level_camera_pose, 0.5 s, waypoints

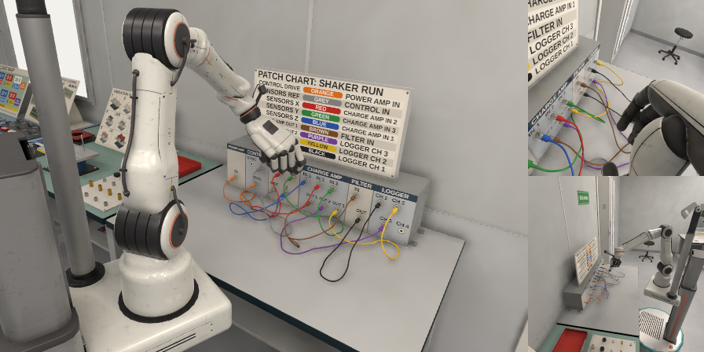R 73 480 1118, 14 94 30, 80 7 -59, 34, tips 19 28 163, 21 106 165, 9 62 105, -14 57 94, -30 56 84. Base. Camera 705, 1 41 91, 100 -3 0
R518620530514594530580507441034t500500500i500500500m500500500r500500500l500500500 B500500500

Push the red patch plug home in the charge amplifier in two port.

R507612513509595530580511441035t502499500
